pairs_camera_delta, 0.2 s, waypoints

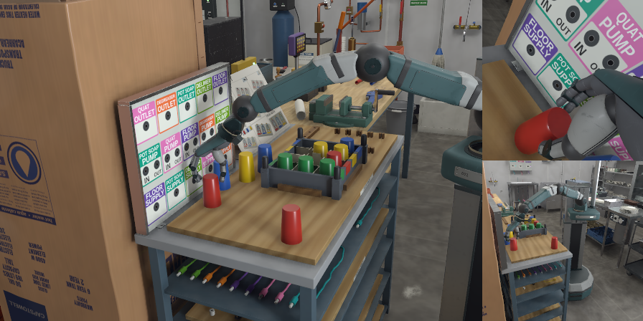R -92 50 1460, 5 93 37, -98 -3 20, 54, tips 15 12 124, 24 82 125, 6 82 125. Base. Camera 689, -5 -93 -37

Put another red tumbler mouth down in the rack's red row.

position x=+0 y=+0 z=+0 rotation rx=-0.1 ry=-0.1 rz=+0.0 grip=-10 thumb thumb_x=+0 thumb_y=+5 thumb_z=+0 index index_x=+0 index_y=-5 index_z=+0 middle middle_x=+0 middle_y=-5 middle_z=+0 | base forward=+0 left=+0 turn_left=+0.0
